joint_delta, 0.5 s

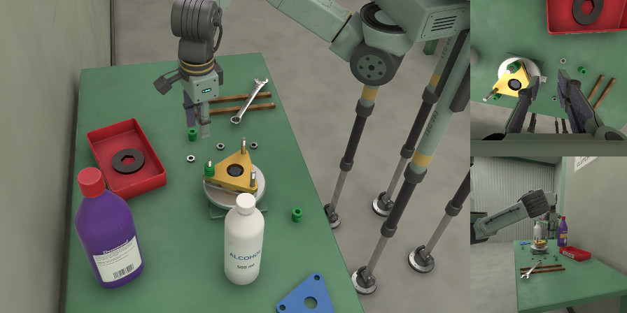R joints 46 112 -76 101 -65 98 52, 686 74 156, 0 0 -100, 13 -99 0, 33. Torso joints 512. Base. Camera 847 765 816, -22 -64 -73, -95 31 2

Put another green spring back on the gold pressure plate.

R638432468571434469409500 B500500500
